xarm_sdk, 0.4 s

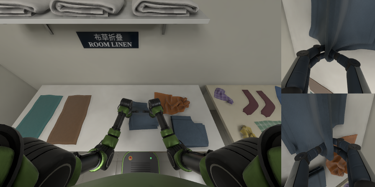R 501 -101 934, 46 0 -89, 89 1 46, 4, tips 0 -10 142, 12 11 145, -12 11 145. L 500 104 934, 46 0 -89, -89 -1 -46, 0, tips 0 7 142, 12 -8 144, -12 -8 144. Base. Head 0 55. Camera 106 0 1802, 57 0 -82, 0 -100 0
right.set_servo_cartesian([500.5, -101.0, 933.6, 152.8, 0.0, 90.4])
right.set_gripper_position(29)
right.move_thumb(0.0, -10.4, 142.1)
right.move_index(11.5, 10.7, 144.5)
right.move_middle(-11.5, 11.3, 144.8)
left.set_servo_cartesian([500.3, 103.8, 933.9, -152.7, 0.0, -89.7])
left.set_gripper_position(0)
left.move_thumb(0.0, 7.2, 141.5)
left.move_index(11.5, -7.9, 143.9)
left.move_middle(-11.5, -8.5, 144.0)
base.move(0.0, 0.0, 0.0)
head.move(0.0, 54.9)

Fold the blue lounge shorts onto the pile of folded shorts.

right.set_servo_cartesian([504.4, -99.9, 987.9, 142.5, 0.0, 89.8])
right.set_gripper_position(0)
right.move_thumb(0.0, 12.7, 128.7)
right.move_index(11.5, -7.4, 135.9)
right.move_middle(-11.5, -7.8, 135.8)
left.set_servo_cartesian([503.8, 103.8, 987.9, -142.7, -0.1, -89.7])
left.move_thumb(0.0, -13.4, 129.6)
left.move_index(11.5, 8.8, 135.6)
left.move_middle(-11.5, 8.0, 135.9)
head.move(-0.1, 54.9)
